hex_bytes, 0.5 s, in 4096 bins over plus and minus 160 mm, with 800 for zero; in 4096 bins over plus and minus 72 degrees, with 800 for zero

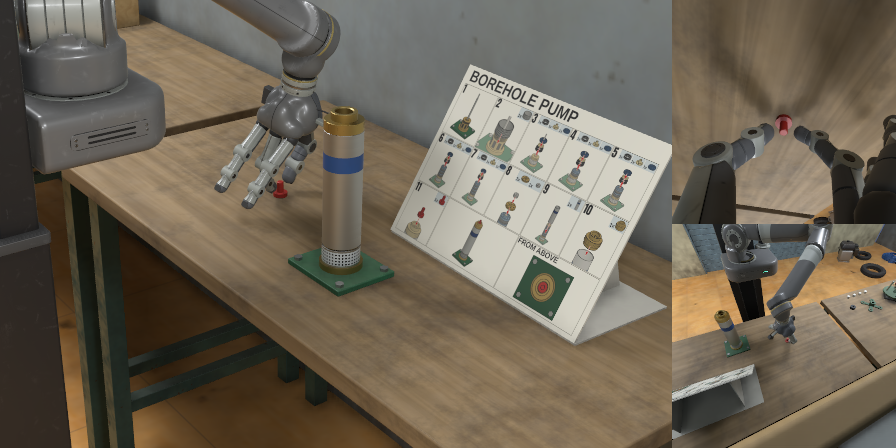R -83 768 1764, -17 98 13, -59 0 -81, 26, tips 0 -26 175, 30 124 157, 0 24 178, -30 124 157. Base. Camera 806, 1 44 90, 100 -2 0

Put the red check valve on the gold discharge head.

800800800800800800EFF80083E80C80080080080079F800800800800800800800
